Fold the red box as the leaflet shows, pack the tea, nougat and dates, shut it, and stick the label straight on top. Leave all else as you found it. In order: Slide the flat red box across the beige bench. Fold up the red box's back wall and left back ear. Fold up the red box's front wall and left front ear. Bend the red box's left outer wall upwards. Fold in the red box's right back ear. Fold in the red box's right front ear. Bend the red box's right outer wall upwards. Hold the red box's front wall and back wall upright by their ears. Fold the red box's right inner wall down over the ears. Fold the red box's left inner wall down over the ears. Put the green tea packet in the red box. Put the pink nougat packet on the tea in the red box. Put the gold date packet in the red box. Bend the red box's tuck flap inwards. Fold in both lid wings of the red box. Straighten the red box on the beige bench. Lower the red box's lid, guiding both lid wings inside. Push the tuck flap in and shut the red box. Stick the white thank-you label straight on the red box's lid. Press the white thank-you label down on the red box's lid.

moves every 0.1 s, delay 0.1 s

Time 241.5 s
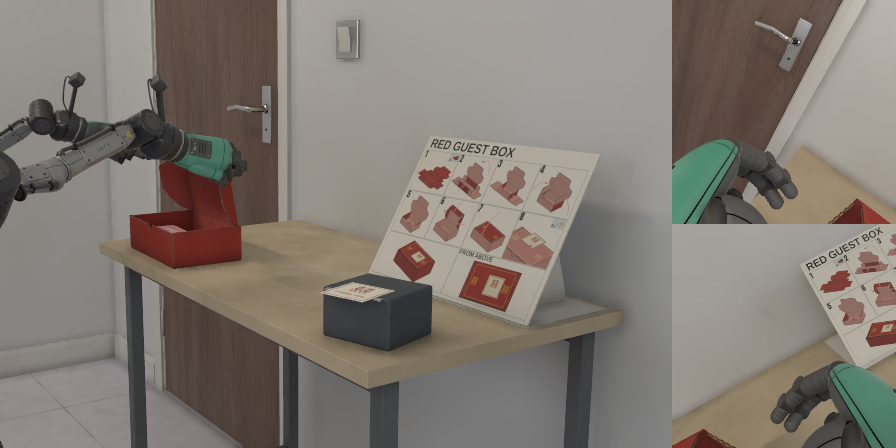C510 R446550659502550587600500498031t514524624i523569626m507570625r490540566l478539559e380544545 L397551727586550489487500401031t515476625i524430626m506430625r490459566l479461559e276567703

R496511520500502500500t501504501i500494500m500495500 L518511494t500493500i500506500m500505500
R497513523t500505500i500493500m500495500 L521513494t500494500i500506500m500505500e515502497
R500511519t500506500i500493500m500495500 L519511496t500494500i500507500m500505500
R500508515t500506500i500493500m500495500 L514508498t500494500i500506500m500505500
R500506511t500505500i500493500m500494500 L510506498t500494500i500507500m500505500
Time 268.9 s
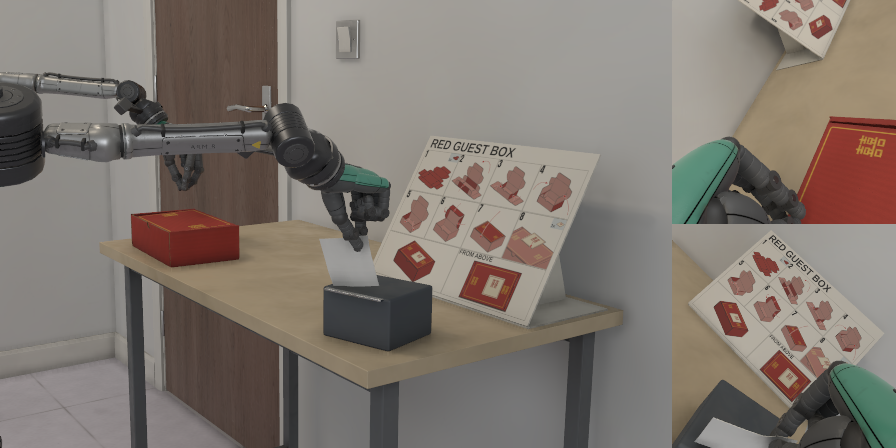C510 R509558549521594525560467573000t514543624i517552625m507545563r490542556l478541551e406520494 L420564712506600496401506514000t515459624i524450626m506450625r490459562l478460556e311509716

R500487501
hold
hold
hold
Rt506515494r500501500
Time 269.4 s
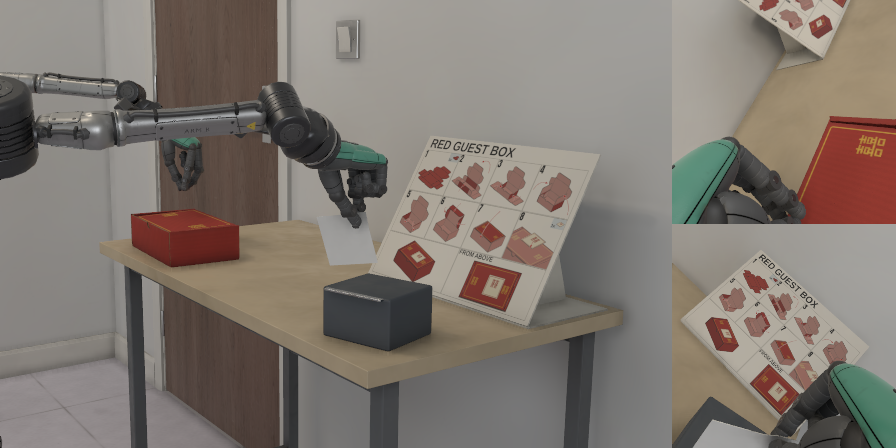C510 R509553549521594527559466573000t514543624i517552625m507545563r490542556l478541551e406519493 L420565712505600496401506514000t515459624i524450626m506450625r490459562l478460556e311509716

hold
hold
hold
hold
hold
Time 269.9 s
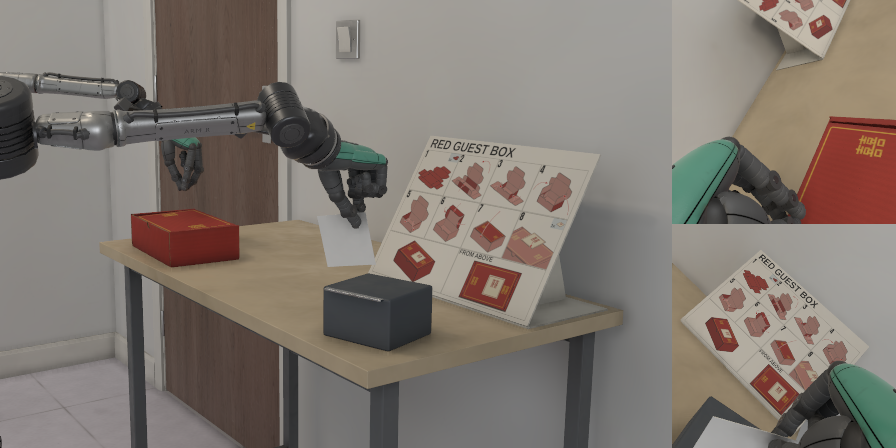C510 R509553549521594527559466573000t514543624i517552625m507545563r490543556l478541551e406519493 L420564712505600496401506514000t515459624i524450626m506450625r490459562l478460556e311509716

hold
hold
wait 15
Rt507515494
hold
hold
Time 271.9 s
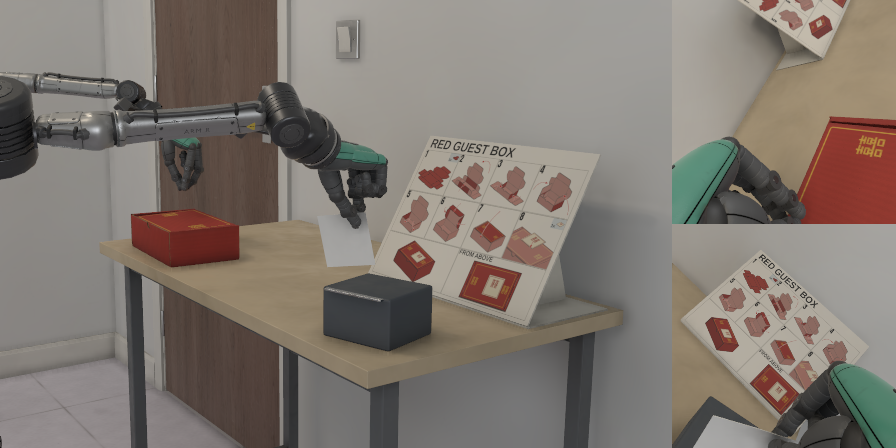C510 R509553549521594527559466573000t515543624i517552625m507545563r490543556l478541551e406519493 L420564712505600496401506514000t515459624i524450626m506450625r490459562l478460556e311509716

R490499519502503499500
R478498538504505498500
R472498546504505498500
R472498546504504498500
R473498547505504498500
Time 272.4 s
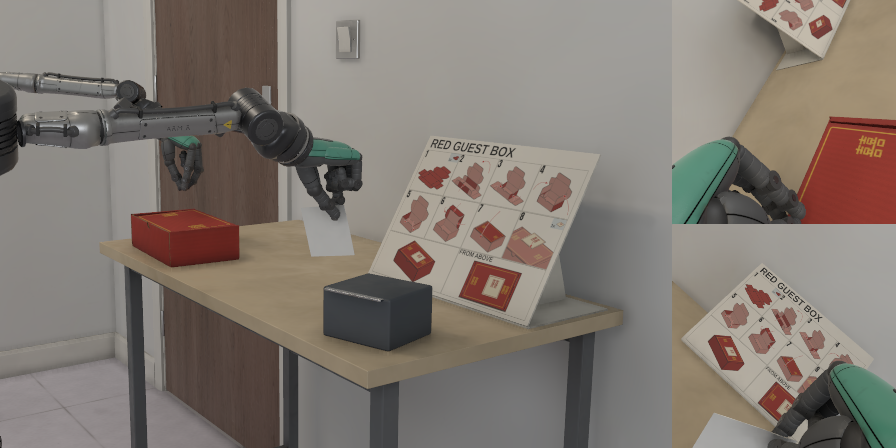C510 R498552567526592530563460567000t515543624i517552625m507545563r490543556l478541551e402518489 L420564712506600496401506514000t515459624i524450626m506450625r490459562l478460556e311509716

R473499546505505498500
R473499546505505498500
R473499546505505498500
R473498546505505498500e503520513
R474498546505505498500
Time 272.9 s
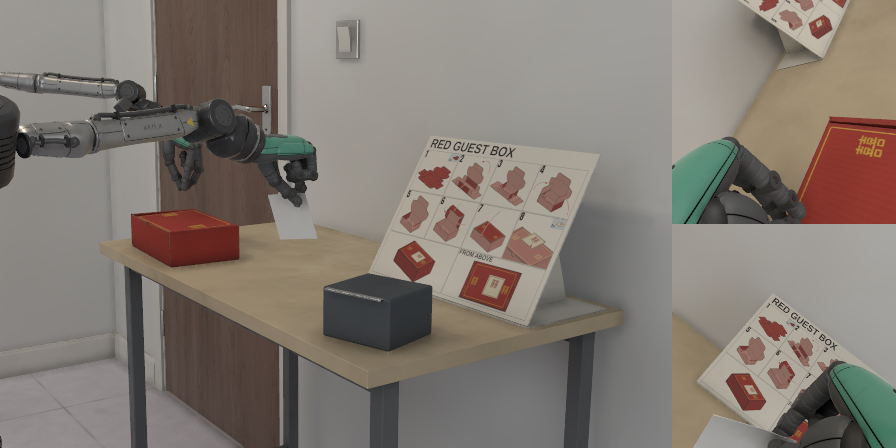C510 R485552589531588535566453559000t515543624i517552625m507545563r490543556l478541551e402522490 L420564712505600496401506514000t515459624i524450626m506450625r490459562l478460556e311509716

R474498546505505498500
R474498546505506498500
R474498546505506498500
R473499546505505498500
R473501546505505497500e497530539
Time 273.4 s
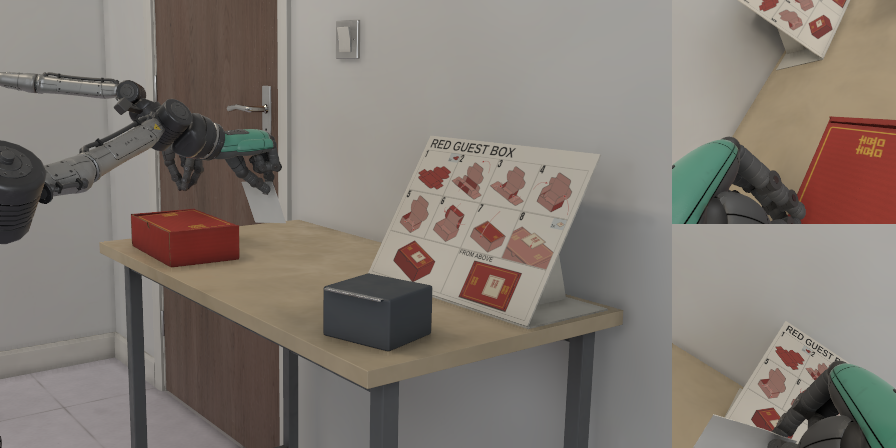C510 R469551616538583540570446546000t515543624i517552625m507545563r490543556l478541551e403542508 L420564712505600496401506514000t515459624i524450626m506450625r490459562l478460556e311509716

R473502546504505497500
R473503546504505498500
R473504546504505498500
R473504546505505497500
R473503546505505497500e487516546
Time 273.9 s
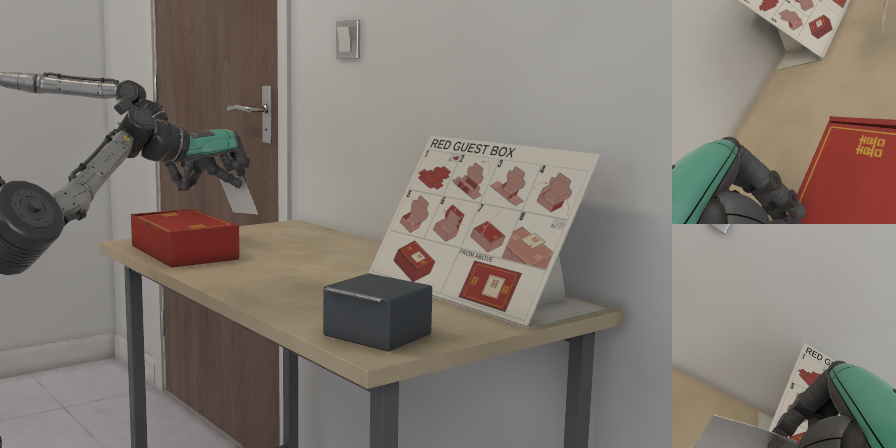C510 R455553641545578543572440535000t515543624i517552625m507545563r490543556l478541551e397556532 L420564712505600496401506514000t515459624i524450626m506450625r490459562l478460556e311509716

R473503546504505498500e487511546
R473503546504505498500e485508546
R472504546505505498500e483506545
R472504546505505497500e483502545
R473503546504505498500e489495543
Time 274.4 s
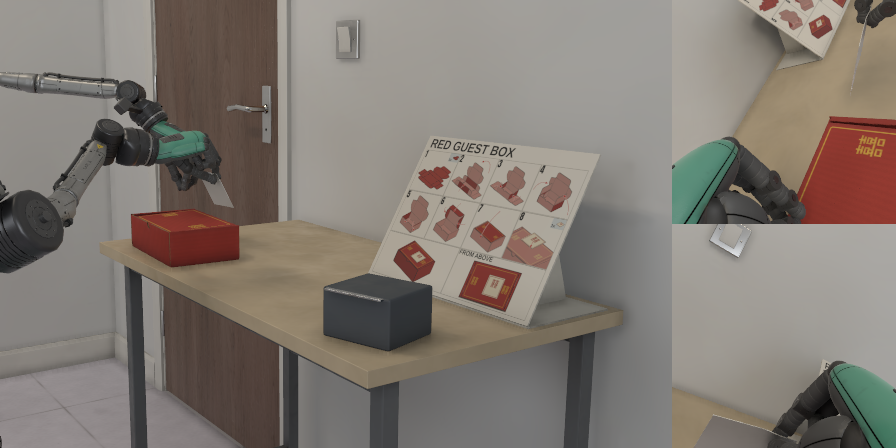C510 R442554663551573545572435524000t515543624i517552625m507545563r490543556l478541551e391559551 L420565712505600496401506514000t515459624i524450626m506450625r490459562l478460556e311509716

R474502546504504498500e501485541
R477502540504504498500t508515494e507480536
R481503532504503498500e507480530
R489501518e504487518
R496500506
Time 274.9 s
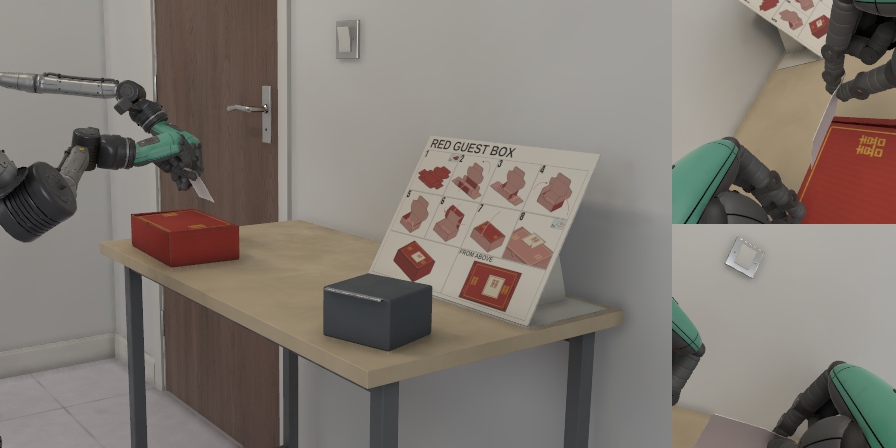C510 R430556684557568546571431514000t515543624i517552625m507545563r490543556l478541551e390551574 L420564713505600496401506514000t515459624i524450626m506450625r490459562l478460556e311509716

hold
R500500499500500500500
hold
hold
hold
B500501500
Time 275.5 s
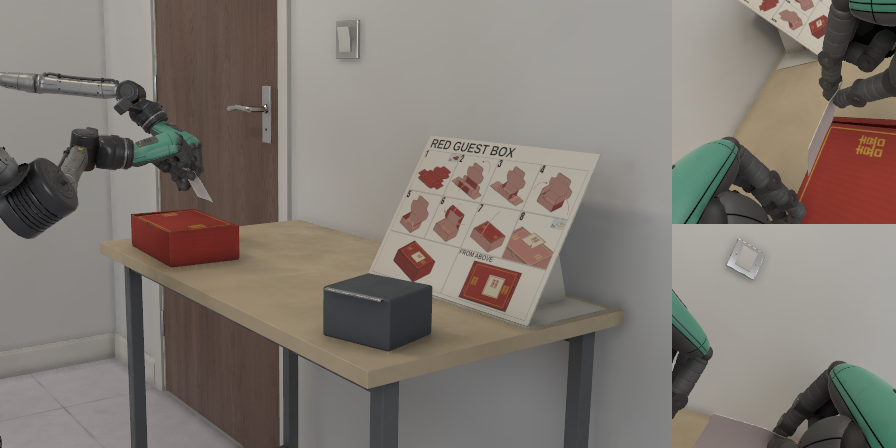C510 R429556684557568546571431514000t515543624i517552625m507545563r490543556l478541551e390551574 L420564712505600496401506514000t515459624i524450626m506450625r490459562l478460556e311509716

B499507500
B498516499
B497521498
B498517499
hold
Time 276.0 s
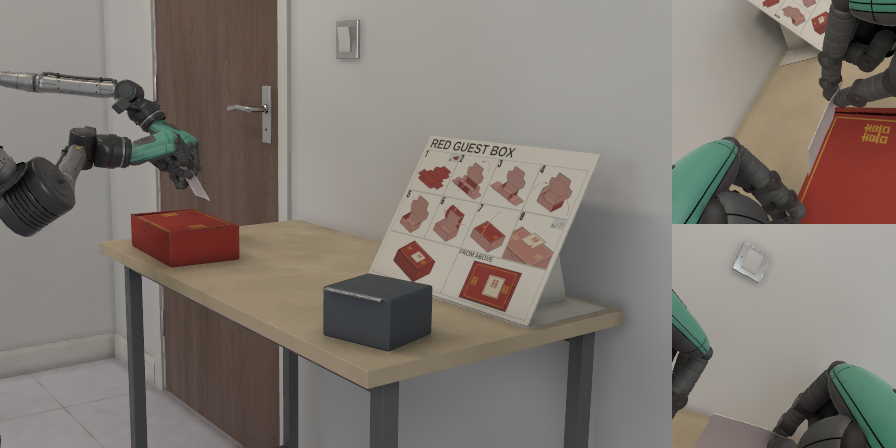C510 R427556690557568546571431514000t515543624i517552625m507545563r490543556l478541551e387551578 L418565718505600496401506515000t515459624i524450626m506450625r490459562l478460556e309509721

hold
hold
hold
hold
hold
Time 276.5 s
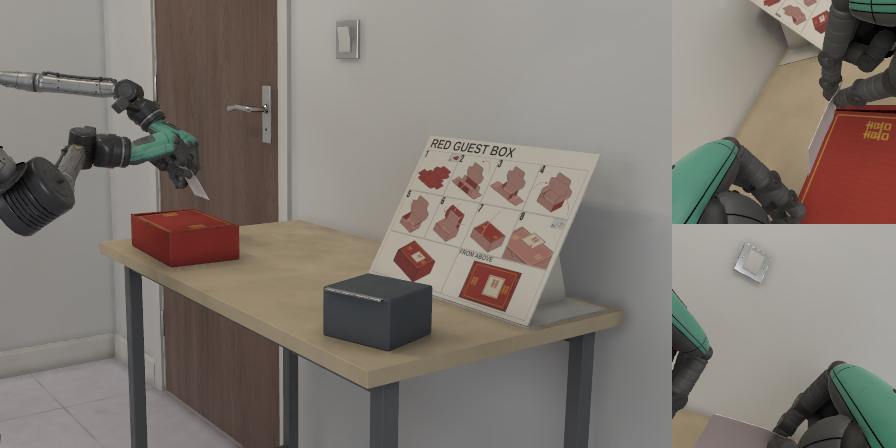C510 R427556690557568546571431514000t515543624i517552625m507545563r490543556l478541551e387551580 L417564718505600496401506515000t515459624i524450626m506450625r490459562l478460556e308509722

hold
hold
hold
hold
hold
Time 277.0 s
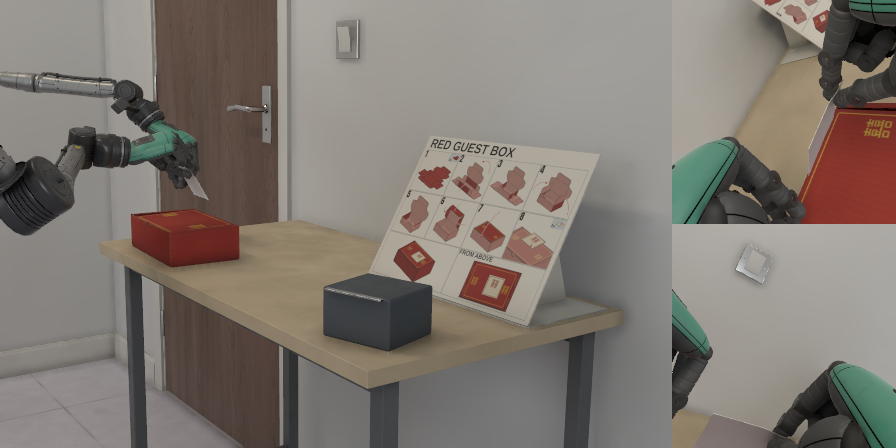C510 R426556690557568546571431514000t515543624i517552625m507545563r490543556l478541551e387551580 L417564719505600496401506515000t515459624i524450626m506450625r490459562l478460556e308509722

hold
hold
hold
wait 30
R499513500e505497499 L497507495
R498526500e510494499 L494513492
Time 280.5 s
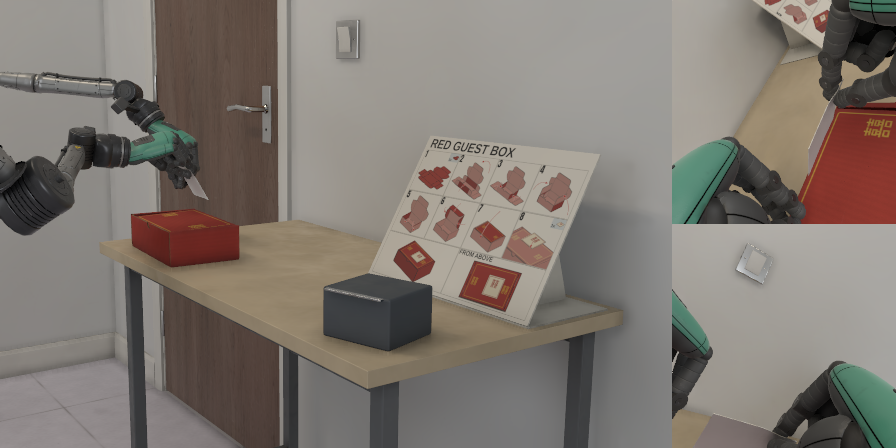C510 R426558691557568546571431514000t515543624i517552625m507545563r490543556l478541551e387551580 L417565718505600496401506515000t515459624i524450626m506450625r490459562l478460556e307509722

R499528499e510493500 L495510493
R499522499e508493501
R497516498e505495500
R494513497e503499499 L500500500500501501500
R493512495e500502498
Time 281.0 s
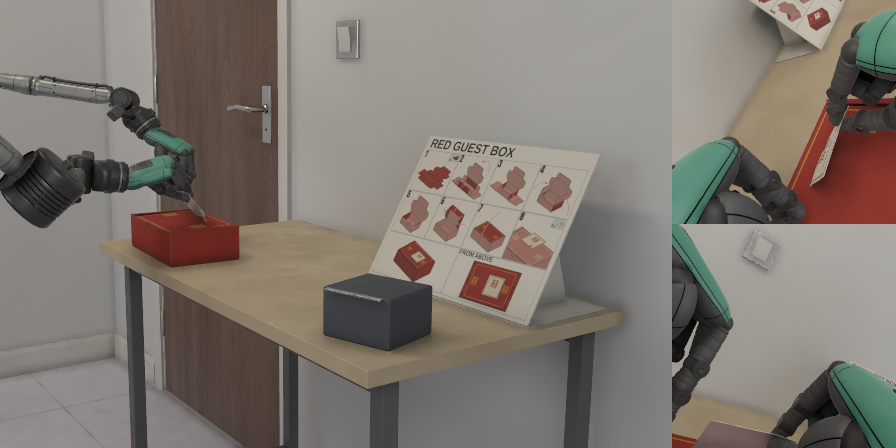C510 R425569690557568546571431514000t516542624i517552625m507545563r490543556l478541551e391548580 L416568716505600496401505515000t515459624i524450626m506450625r490459562l478460556e307509722

R493513495
R493514496
R493514496
R496513497
R498512499
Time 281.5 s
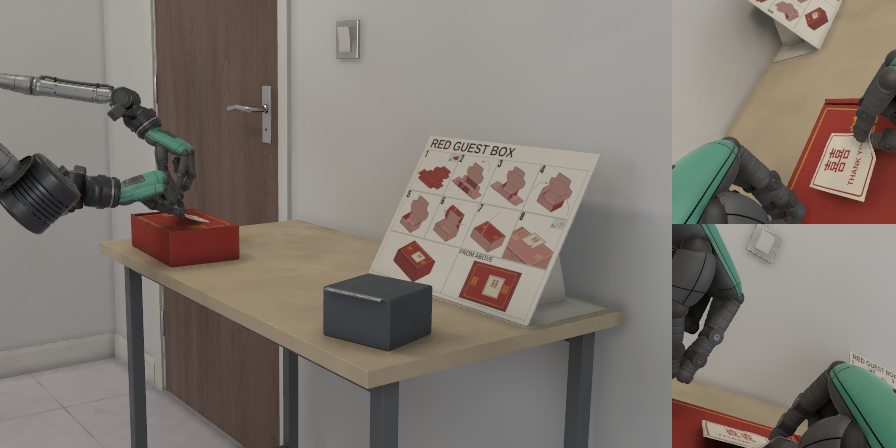C510 R421576688557568546571431514000t516542624i517552625m507545563r490543556l478541551e389550578 L416568716505600496401505515000t515459624i524450626m506450625r490459562l478460556e307509722

R499507500
R499502500
hold
hold
hold
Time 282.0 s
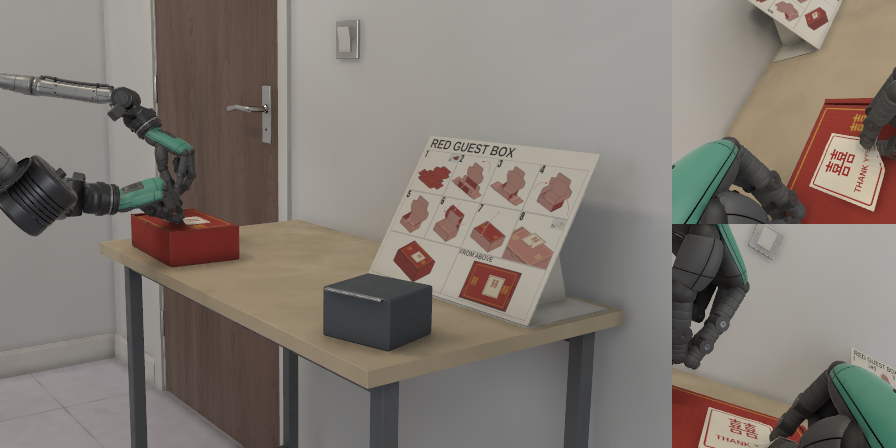C510 R421578688557568546571431514000t516542624i517552625m507545563r490543556l478541551e388551578 L416568716505600496401505515000t515459624i524450626m506450625r490459562l478460556e307509722

hold
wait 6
R500497499500499500500
R500495498500498500500
R500497497500497500500
R499500498500497500500
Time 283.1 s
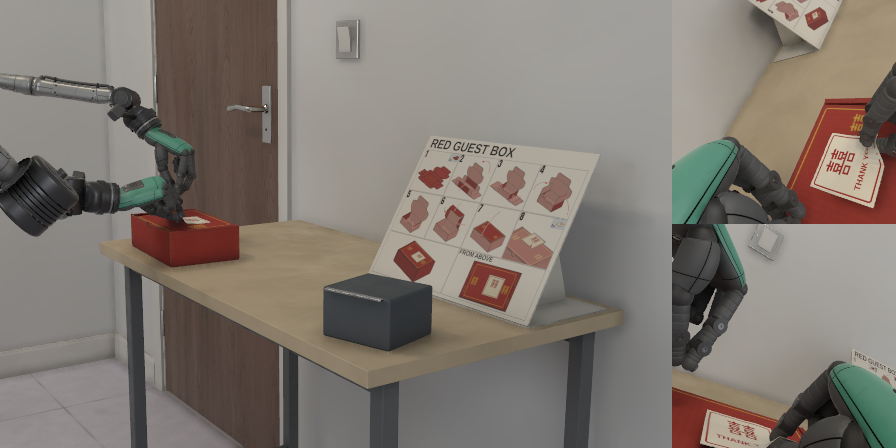C510 R421577687556568547571431515000t516542624i517552625m507545563r490543556l478541551e390551576 L416568716505600496401505515000t515459624i524450626m506450625r490459562l478460556e307509722

R499502499
R499503500
hold
hold
hold
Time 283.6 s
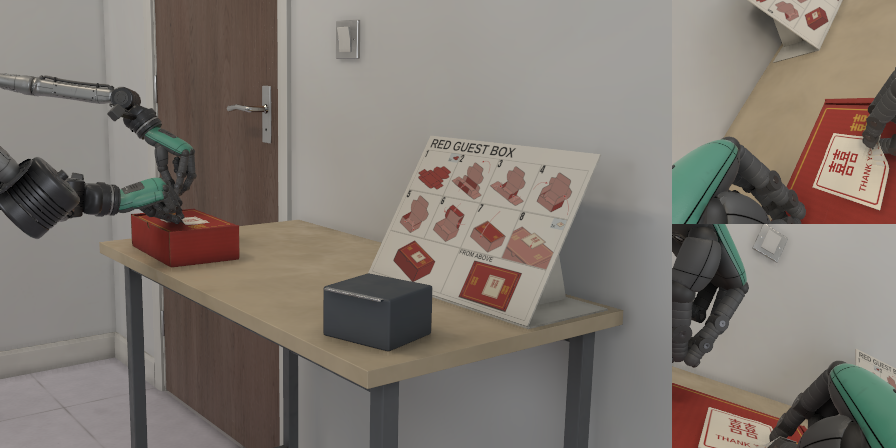C510 R421578687555568548571431517000t516542624i517552625m507545563r490543556l478541551e390551576 L416568716505600496401505515000t515459624i524450626m506450625r490459562l478460556e307509722

hold
hold
hold
hold
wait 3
L508505483
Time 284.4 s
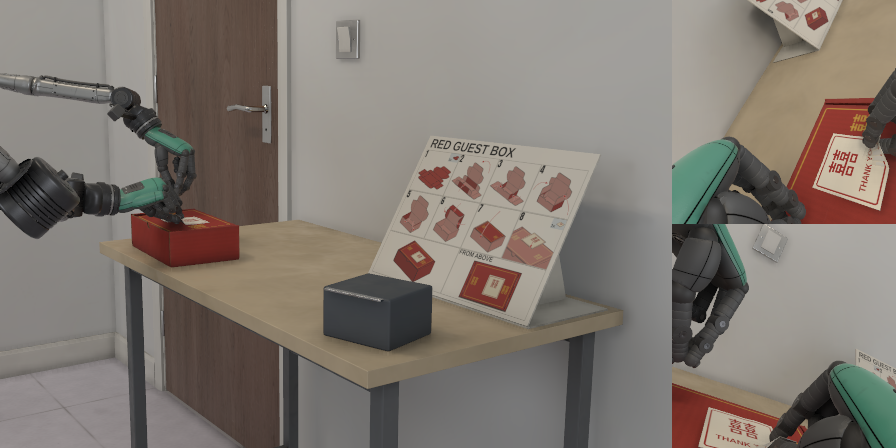C510 R421578687555568548571431517000t516542624i517552625m507545563r490543556l478541551e390551576 L416568716505600496401505515000t515459624i524450626m506450625r490459562l478460556e307509722

L517510467
L519512462
L516512468
L509515481
L503516493
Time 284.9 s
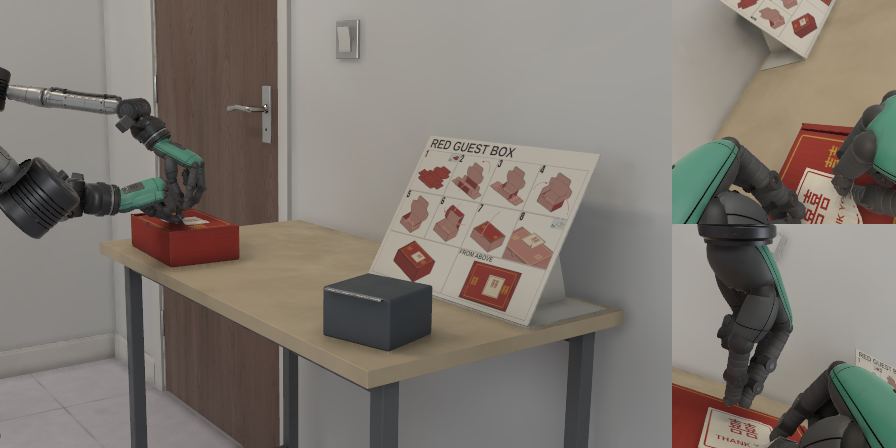C510 R421578687555568548571431517000t516542624i517552625m507545563r490543556l478541551e390551576 L424574702504600496401505515000t515459624i524450626m506450625r490459562l478460556e314515721

L500514499
L500510500499500499500
L500508500
L499510500t502486495i498506497m499506497
Lt503476489i496512495m499511494r500500498l500500499
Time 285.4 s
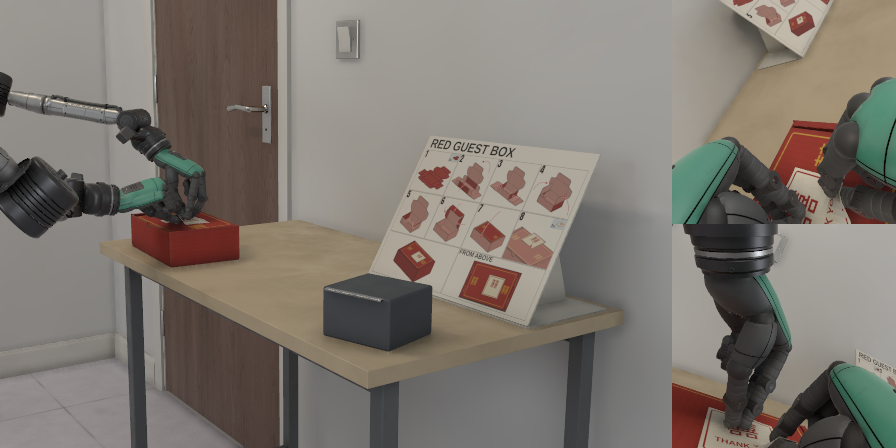C510 R421578687555568548571431517000t516542624i517552625m507545563r490543556l478541551e390551576 L424578701506600496401506515000t515459624i524450626m506450625r490459562l478460556e316517720

Lt504470485i496514493m499513492r500499497l500499498
Lt504472486l501499498
Lr500499497l501499498
Rt499500500i499502500l501500500 Ll500499498
Rt499500500i499503500 Lr500499498
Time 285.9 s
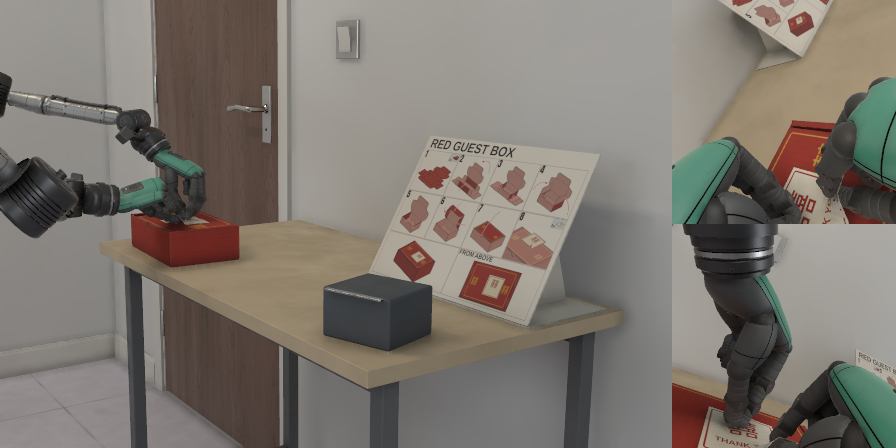C510 R421578687555568548571431517000t516542624i517553625m507545563r490543556l478541551e390551576 L424578701506600495401506515000t514457624i519450625m505453624r490458558l478459553e316518720

Rt500501500i499503500 Lr500499498l500500498
Rt501501500i500503501
Ri499504501 L500510500
Ri499504501
Ri499503500
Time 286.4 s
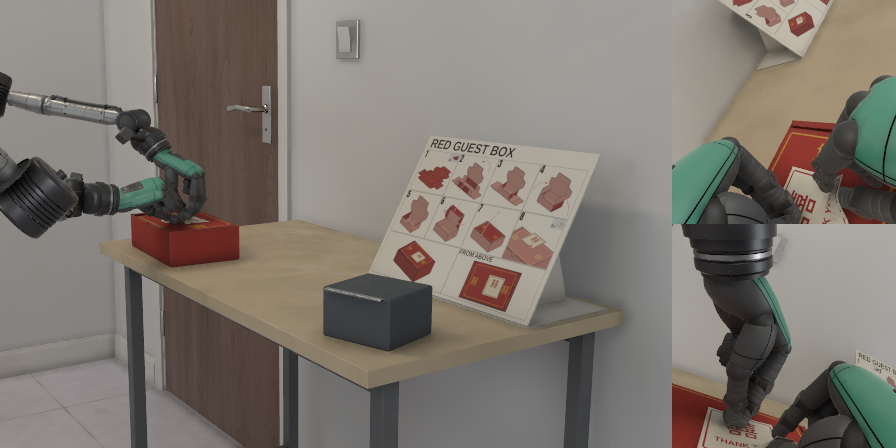C510 R420578687555568548571431517000t516541625i516557626m507545563r490543556l479541551e390551576 L424578701506600496401507515000t514457623i519450625m505453624r490457556l478459551e316518720

Ri500504500
Ri499504500
Ri499506501
Ri499507501
Ri499507501
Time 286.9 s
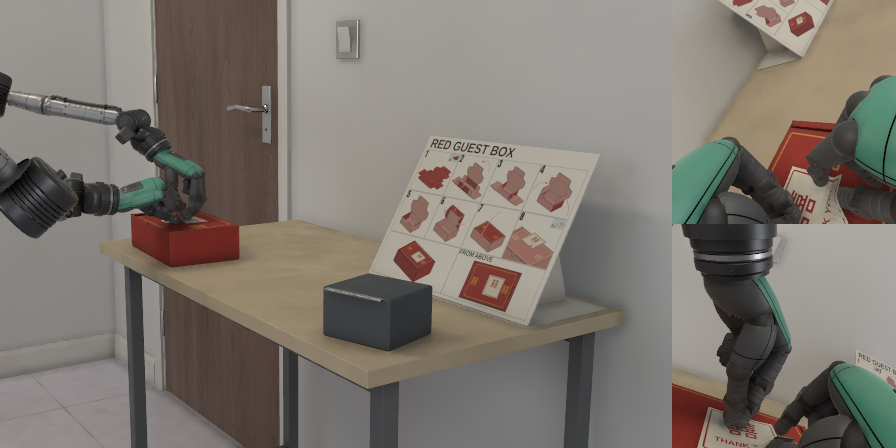C510 R420578687555568548571431517000t516541625i515565627m507545563r490543556l479541551e390551576 L424578701506600496401507515000t514457623i519450625m505453624r490457556l478459551e316518720

Ri499506500
Ri499506500
Ri499506500
R502501500i499507500
R503502501i499507500
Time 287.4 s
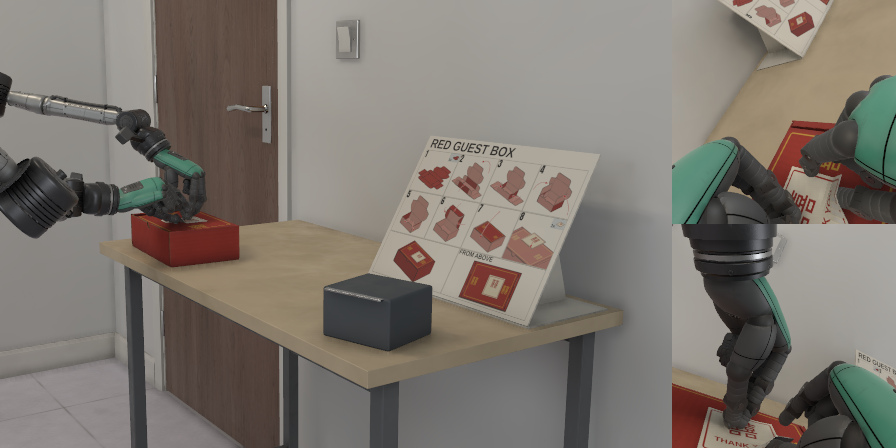C510 R420578687555568548571431517003t516541625i513574627m507545563r490543556l479541551e390551576 L424578701506600496401507515000t514457623i519450625m505453624r490457556l478459551e316518720

Ri499507500
Ri499507500
Ri499506500
Ri500504499
Ri500503499 L500509500
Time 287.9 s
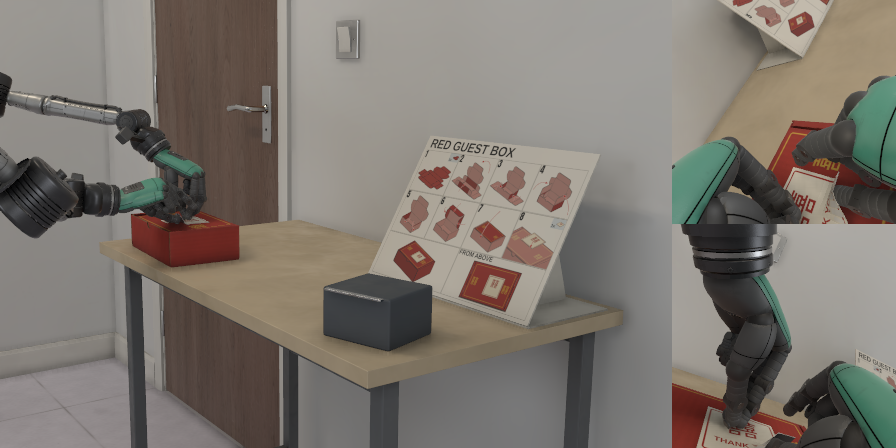C510 R421578687555568548571431517008t516542624i512585627m507545563r490543556l479541551e390551576 L424578701506600496401507515000t514457623i519450625m505453624r490457556l478459551e316518720

Ri500503499 L500508500
Ri499505499 L500507500
hold
R501500500
hold
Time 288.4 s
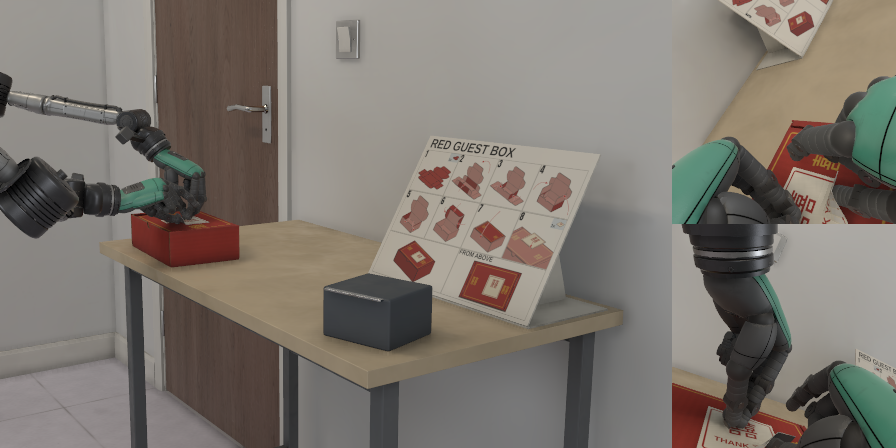C510 R421578687555568548571431517011t516542624i512591626m507545563r490543556l479541551e390551576 L424578701506600496401506515000t514457623i519450625m505453624r490457556l478459551e316518720

hold
hold
hold
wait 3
R499501500
R498501499
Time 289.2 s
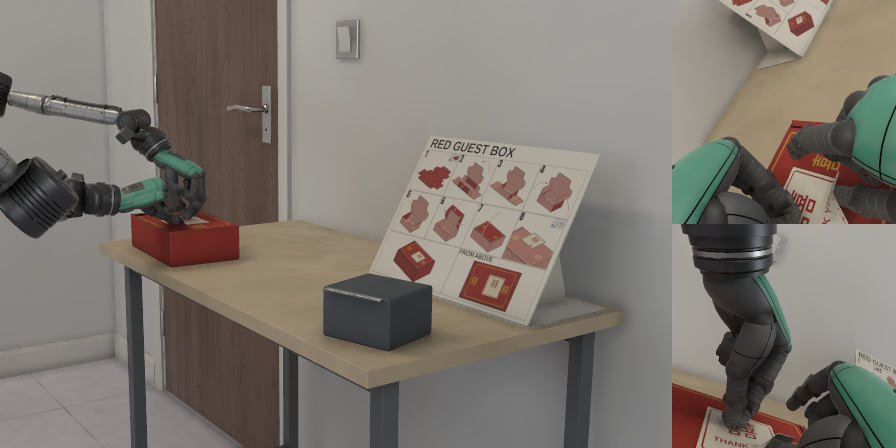C510 R421578687555568548571431517011t516542624i512591626m507545563r490543556l479541551e390551576 L424578701506600496401506515000t514457623i519450625m505453624r490457556l478459551e316518720

R498500498
R499500498
R499500499
hold
hold
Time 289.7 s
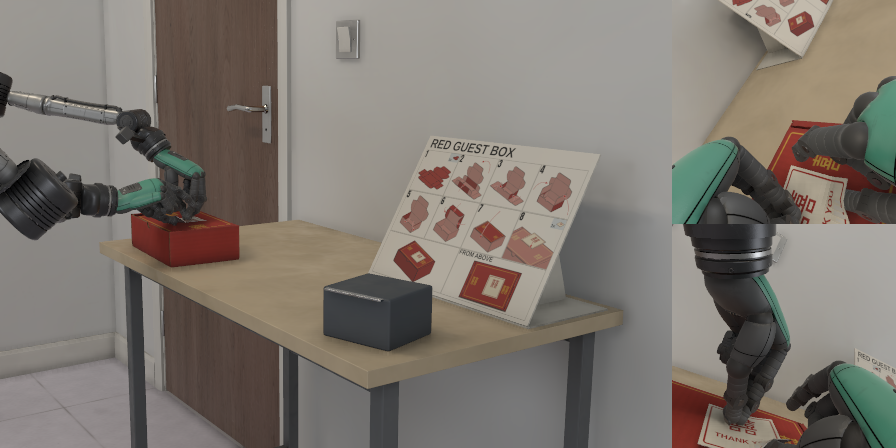C510 R420579686555568548571431517012t517541625i512591626m507545563r490543556l479541551e389552575 L424578701506600495401506515000t514457623i519450625m505453624r490457556l478459551e316518720

hold
R499500499
R497500498
R496500497t499502499
R495499497
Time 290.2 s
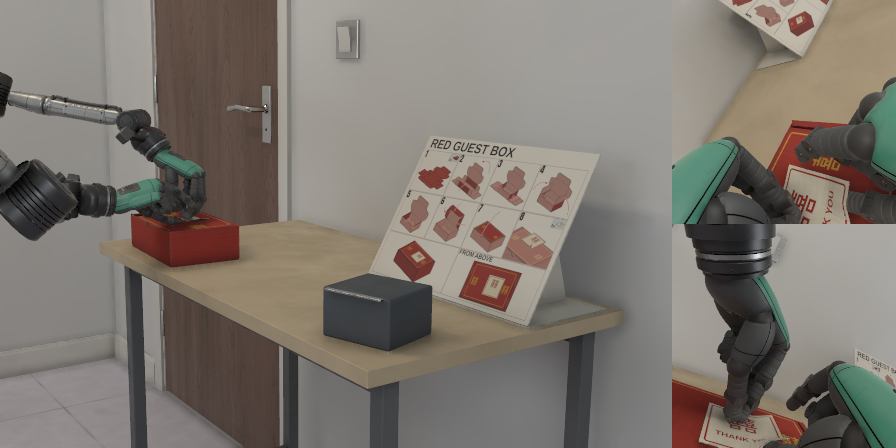C510 R419578685555568548571431516011t517542624i512591626m507545563r490543556l479541551e389552575 L424578701506600495401506515000t514457623i519450625m505453624r490457556l478459551e316518720

R495500497i502501500e503500497
R495501497i503502500 L500507500500500501500
R494500495i504502499
R492497493i504502499
R492492489i504501500
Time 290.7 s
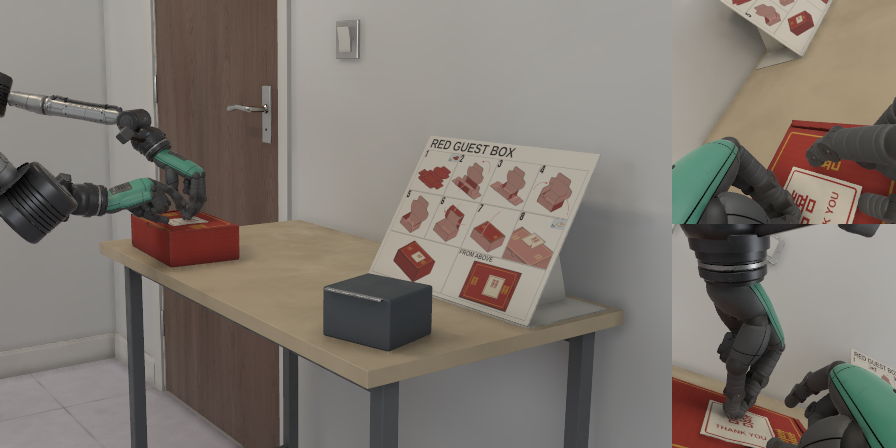C510 R415578683555568548571431517011t516543624i515593625m507545563r490543556l479541551e390553573 L424578701505600496401506515000t514457623i519450625m505453624r490457556l478459551e316518720

R492487486i504500500
R496491490i504500500
R499497497
Ri501500500
hold
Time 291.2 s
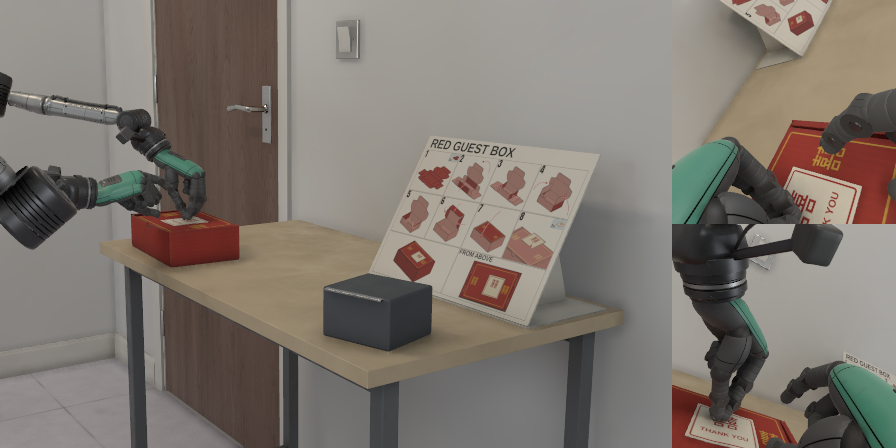C510 R412574679555568548571431517011t516543624i521594625m507545563r490543556l479541551e391554569 L424578701505600496401506515000t514457623i519450625m505453624r490457556l478459551e316518720

R503501500499499501500 L500506502
R509500498497494508500 L501500508
R517498497495490516500e519491481 L502493516
R520497495494488519500e523487479 L504492521
R519496495493487520500 L503495519
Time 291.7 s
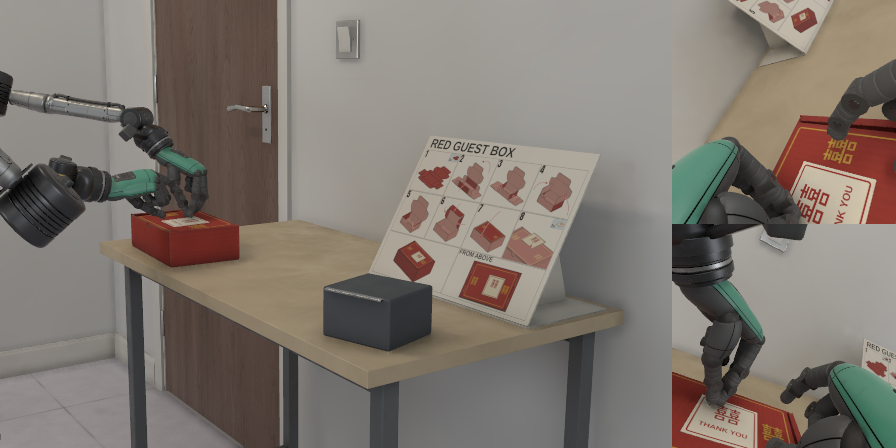C510 R418574677536580548579447530011t516543624i521593625m507545563r490543556l479541551e398551563 L425577706505600495401505515000t514456623i519449625m505453624r490457556l478459551e316517721

R518497495493487520500 L501499512
R519497495493487520500
R519498495493487520500
R519499496494487520500e520476493
R517504496494488519500 Lt505474486
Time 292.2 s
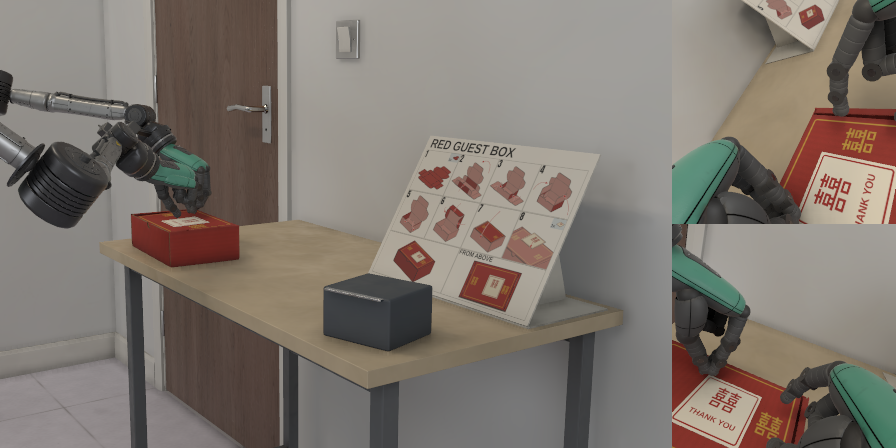C510 R426573675494591541582481554011t516543624i521593625m507545563r490543556l479541551e408541556 L425576710505600495401505515000t514456623i519449625m505453624r490457556l478459551e316517721

R514509497495490516500 Lt503481490i502511495m499507496r500499498l500499499
R508513498497494510500 L500500500t502490494i503507497m499503498l500499498
R503515499499498504500 Lt501500499i503502500m501498501r500499498
R500514499 Lt500504500i501500500r499500500l500500501
R499512499 Lm501498501r500501503l501501503
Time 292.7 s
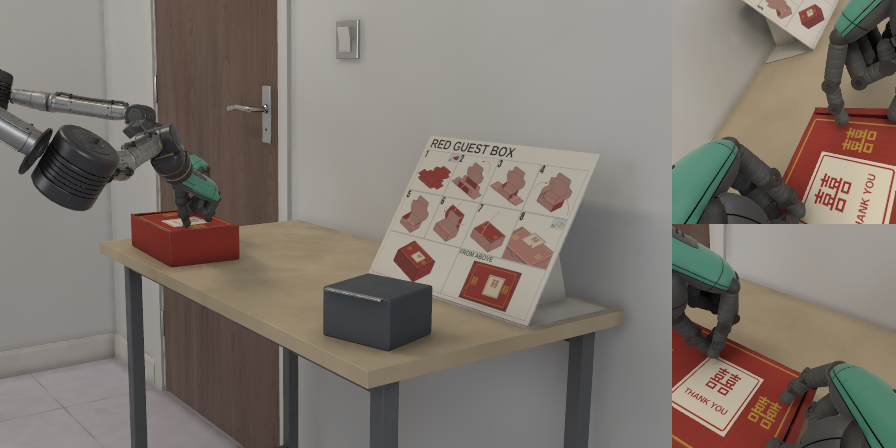C510 R429579674476591535578497562011t516543624i521593625m507545563r490543556l479541551e410538557 L425576710505600495401505515000t515456622i524449626m504452624r490456554l478458549e316517721

R499510499 Lt499501500i499501499r500502504l501502504
R500511500 Lr500501504
R500511501 L501501501r500501503l501501502
hold
hold
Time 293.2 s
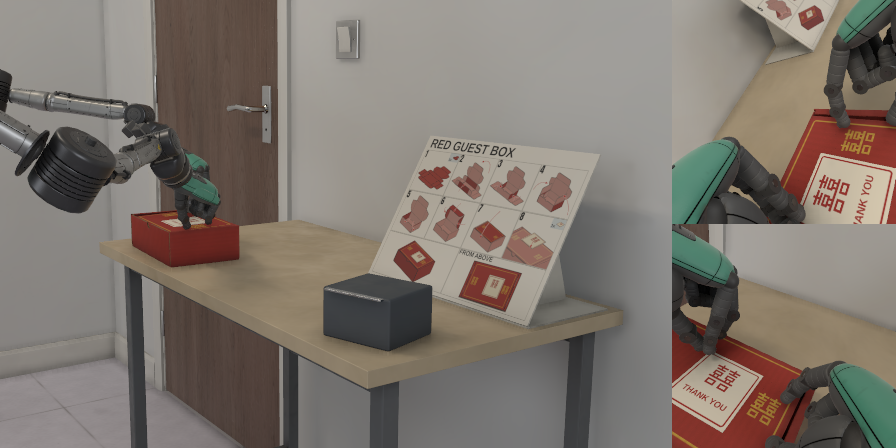C510 R429579674476590536578496562010t518544623i521593625m507545563r490543556l479541551e410538557 L425576709505600496401505515000t514460623i523452625m505450625r490459560l479460554e316517721

Lm501500500l500500501
hold
L502502503m500501500
Rt499499500 Lm500501500
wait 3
R499509501 L501505502
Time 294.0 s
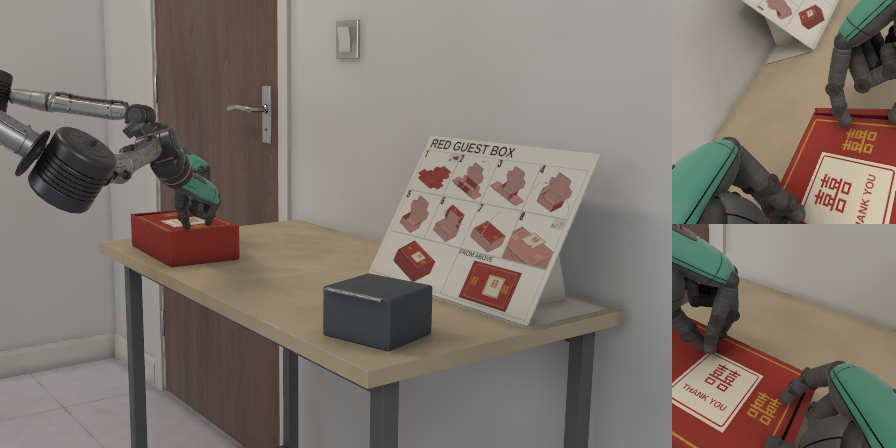C510 R429579674476590536578496562011t518543623i521593625m507545563r490543556l479541551e410538557 L425576709505600495401506515000t514460623i523452625m506451625r490459560l478460555e316517721

R499508501 L501508502m500501499
L501508501
L501505500
L504503495
L507503489
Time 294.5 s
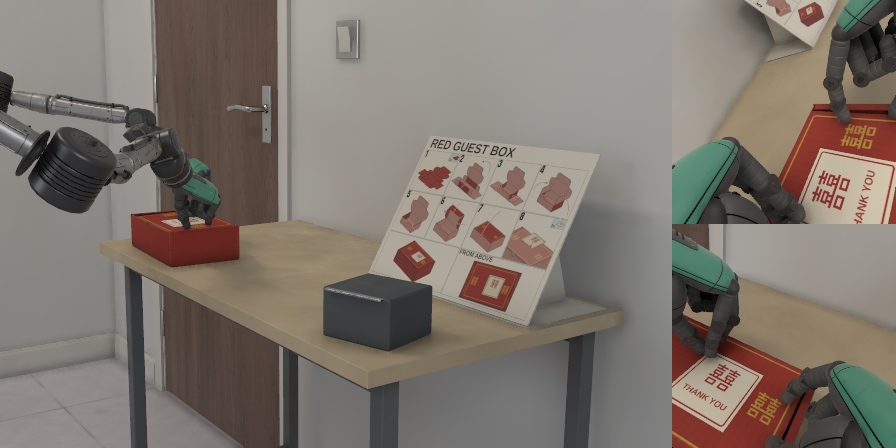C510 R429579674476590535578496562011t518544623i521593625m507545563r490543556l479541551e410538557 L425578710505600496401506515000t514460623i523452625m506452624r490459560l478460555e317518720

L509503485t502487496i499503498m500505498r500500501
L510503483t505474489i497510495m499511494r500500499l501500499
R500508501t500499501 L511504482t509466485i497511494m499513493r500499498l500499498
L511504481
L510503479t511468486r500499497l500499498
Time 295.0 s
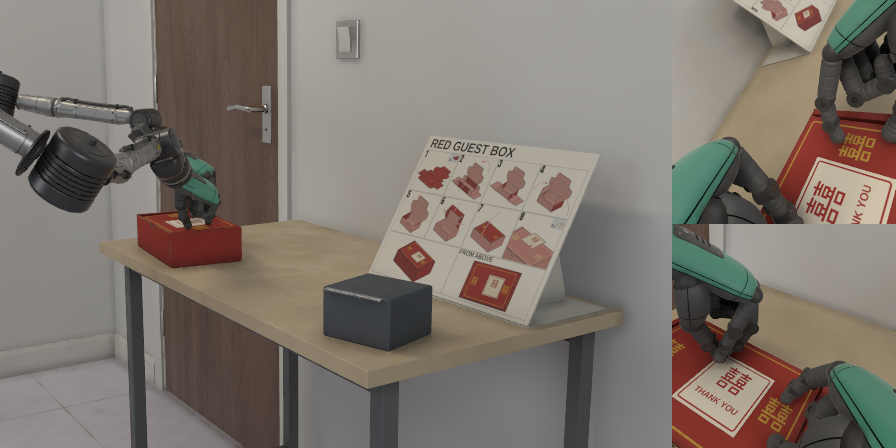C510 R429579674476591535578496562008t517546622i521593625m507545563r490543556l479541551e410538557 L430578704505600497401505515000t506461623i520464619m506452624r490458559l478459553e321520719

L507503478i499502499l500499498e508502498
L495502479t512468486i499502499
L484502480
L486503488t509473488i500498500m499513492
L493505497t508478491i500498501m499512493
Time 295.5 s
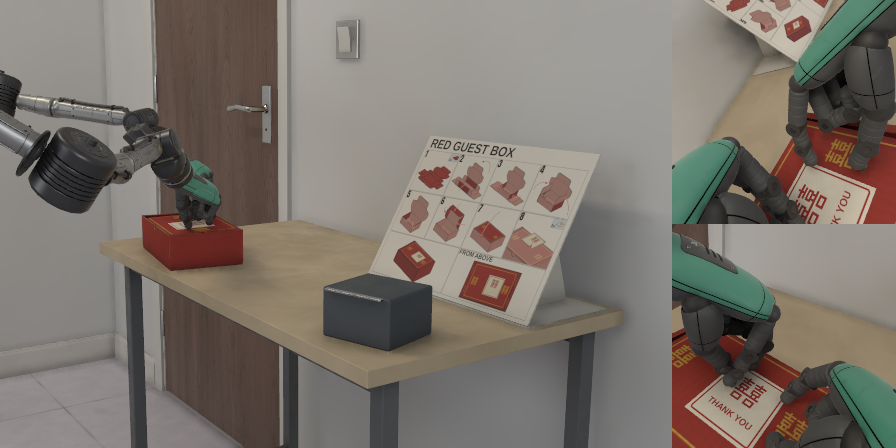C510 R430580674476590535578496562007t519547622i521593625m507545563r490543556l479541551e410538557 L428578695505600496401506515000t510456623i521462620m506449626r490457556l478458551e321520719

L495505505t508473487i499502499m499516491
L493505511i499504498
L491505515t508477489i499503498m498515492
L491505517
L491505517t507479489i500502499m497515492
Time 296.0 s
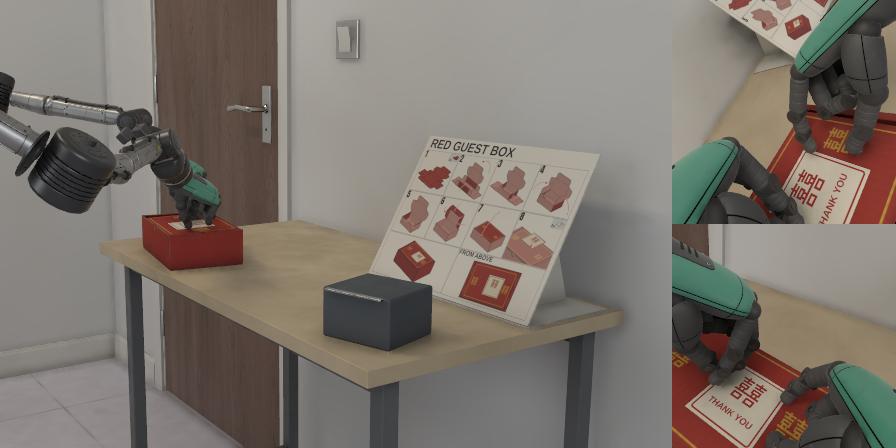C510 R430579674476590536578496562007t519547622i521593625m507545563r490543556l479541551e410538557 L424578699506600496401506515000t510455623i520460621m509447626r490457556l478458551e316518720

L491505517t507486494i502499501m496511495r499499498l500499498
L491505517t506491495i502496501m496509496
L489505515t504500499i503492503m497504499r500499498
L483504505t504503499i503492503m498503499r500500501l501501501
L479503494t504502500r500501503l501502503
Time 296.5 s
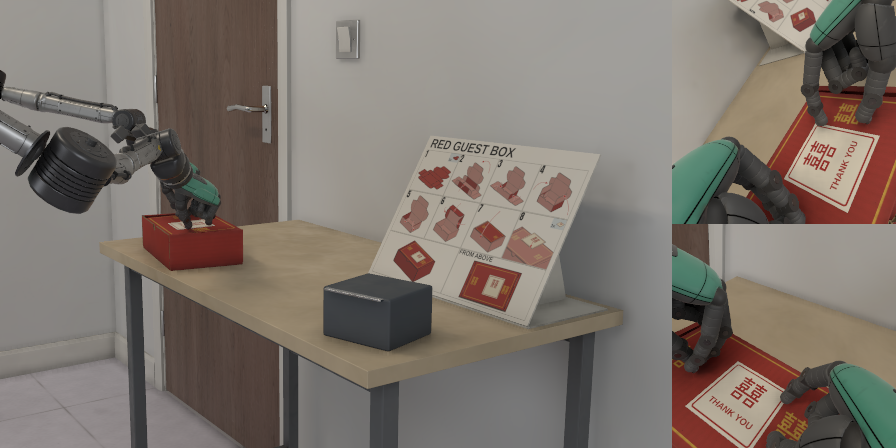C510 R430579674476590536578496562007t519547622i521593625m507545563r490543556l479541551e410538557 L420578706506600496401506515000t511456622i523456622m507446626r490456554l478457549e312515721

L485504493r500501504l501502504
L494504496r500501503
L502504494r500501502l501501502
L506503489t502497499i499501500m501502499l501500500
L508503485t501499500m501500501
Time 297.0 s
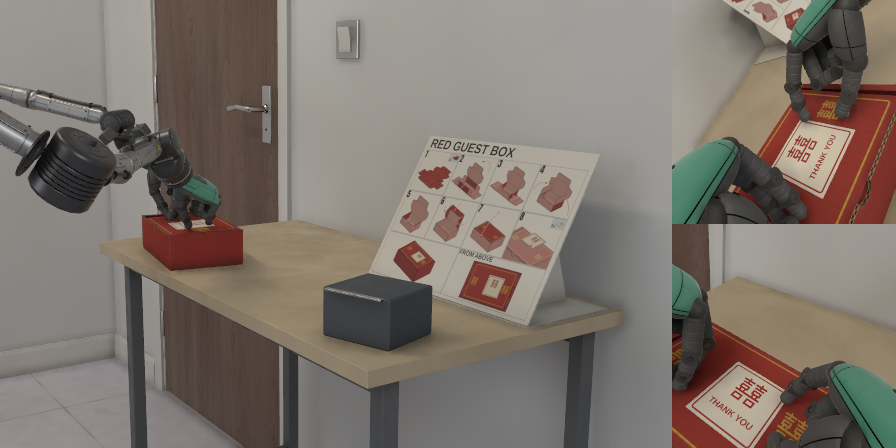C510 R430579674476590535578496562007t518547622i521593625m507545563r490543556l479541551e410538557 L416579701505600496401506515000t515459622i525451625m506450624r490458559l479460554e309513721

L509502485i500501500l500500501
L510502485i500501500m500499501r500500501
L509502485
L509502485
L509503486t501493498i499503499m500502500
